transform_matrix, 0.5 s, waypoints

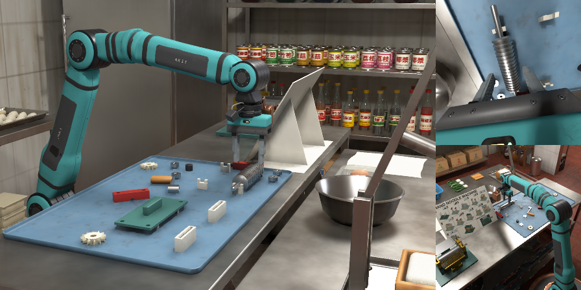R 823 -57 77, 0 0 -100, -100 -8 0, 59. Base. Camera 1422 -1436 495, -43 87 -25, 89 45 0
matrix: 0.080 -0.997 -0.001 0.823 -0.997 -0.080 0.004 -0.057 -0.004 0.000 -1.000 0.077; gripper: 0.059
base: 0.000 0.000 0.000

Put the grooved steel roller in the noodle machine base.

matrix: 0.081 -0.997 -0.002 0.824 -0.997 -0.081 0.005 -0.056 -0.005 0.001 -1.000 0.031
